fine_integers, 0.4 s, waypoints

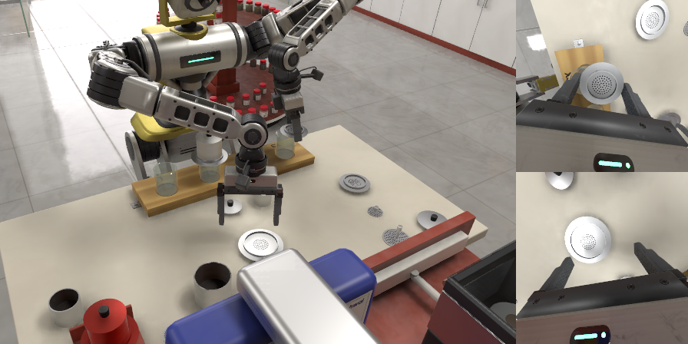R 525 -80 66, 15 -9 -98, -47 -88 1, 110. L 325 171 127, 8 19 -98, 94 -35 1, 74. Base. Camera 1175 -475 737, -69 44 -58, 51 86 4
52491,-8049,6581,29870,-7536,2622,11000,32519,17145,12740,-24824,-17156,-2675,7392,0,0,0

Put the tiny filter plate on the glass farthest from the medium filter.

55639,-6659,4581,29677,-7908,3005,11000,28951,17399,11740,-23774,-18292,-2526,6400,-3,0,1
